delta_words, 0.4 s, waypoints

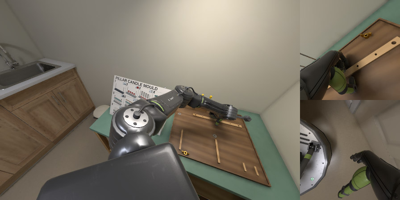R 195 989 -372, -74 67 1, 67 74 -8, 96, tips 15 -12 123, 21 106 124, 4 106 125, -13 107 122, -28 104 102. L 475 603 445, 1 100 0, -34 1 -94, 23, tips 16 -21 106, 17 -73 107, 6 -44 74, -10 -40 66, -21 -39 59. Base. Head 73 42. Camera 1426, 0 67 74, 100 0 0

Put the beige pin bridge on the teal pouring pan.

R up 1 tipaway 0t500500500i500500500r500500500 L left 1 down 3 near 1 cw 1 close 8t501495500i500507501m500500500r500500500l500500500 B500500500 E498500
